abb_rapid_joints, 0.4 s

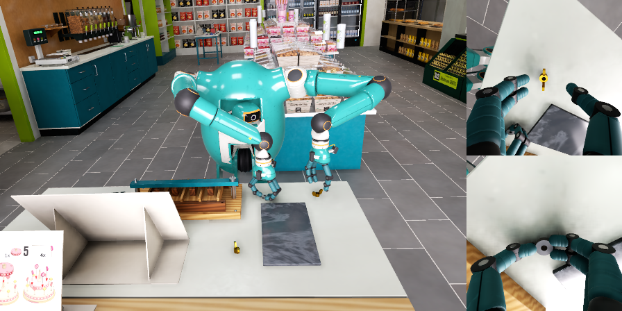R joints 107 15 -105 93 93 -57 38, 353 87 -1, 0 1 -100, 50 87 1, 18, tips 0 -20 129, 12 15 130, -12 15 130. L joints 62 84 -63 129 -101 76 90, 347 291 58, 1 0 -100, 88 47 1, 59, tips 0 44 146, 12 -31 147, -12 -34 147. Torso joints 468. Base. Camera 1518 65 696, -91 -7 -40, -5 100 -5
T_ROB_R: MoveAbsJ [107.1,14.9,-105.1,92.5,92.9,-57.2,37.8], vmax, fine, tool0;
T_ROB_R: g_MoveTo 17.5;
T_ROB_R: Set_thumb [0.0,-19.7,128.9];
T_ROB_R: Set_index [11.5,14.7,130.3];
T_ROB_R: Set_middle [-11.5,15.2,129.9];
T_ROB_L: MoveAbsJ [62.0,83.6,-63.4,129.0,-100.6,76.4,89.7], vmax, fine, tool0;
T_ROB_L: g_MoveTo 59.5;
T_ROB_L: Set_thumb [0.0,44.2,145.8];
T_ROB_L: Set_index [11.5,-31.4,146.9];
T_ROB_L: Set_middle [-11.5,-33.5,147.1];
Set_torso [468.4];
Set_base [0.0,0.0,0.0];

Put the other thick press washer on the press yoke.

T_ROB_R: MoveAbsJ [107.5,15.3,-104.7,93.0,93.2,-57.5,37.9], vmax, fine, tool0;
T_ROB_R: g_MoveTo 1.9;
T_ROB_R: Set_thumb [0.0,-14.9,127.1];
T_ROB_R: Set_index [11.5,11.2,128.5];
T_ROB_R: Set_middle [-11.5,10.9,128.7];
T_ROB_L: g_MoveTo 38.5;
T_ROB_L: Set_thumb [0.0,31.4,145.3];
T_ROB_L: Set_index [11.5,-25.7,146.9];
T_ROB_L: Set_middle [-11.5,-25.7,147.1];
